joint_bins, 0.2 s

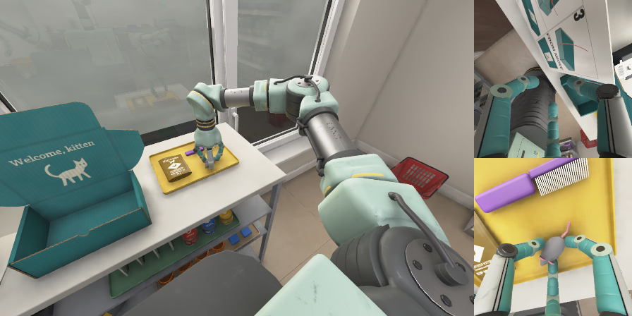R joints 101 40 -107 84 -111 97 -23, 564 -267 839, 1 0 -100, -81 -58 -1, 38, tips 0 -23 147, 25 14 146, -25 14 146. L joints 143 42 -128 77 -98 124 -21, 490 349 1112, 0 0 -100, 100 -6 0, 52, tips 0 34 147, 30 -17 147, -30 -17 147. Torso joints 244. Base. Camera 94 -49 1289, 61 -45 -65, -59 -81 0

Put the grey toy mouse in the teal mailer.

128 128 128 128 128 128 128 35 128 134 125 121 124 125 136 124 125 128 128 128 128 128 128 128 94 128 128 128 128 128 128 128 128 128 128 128 128 128
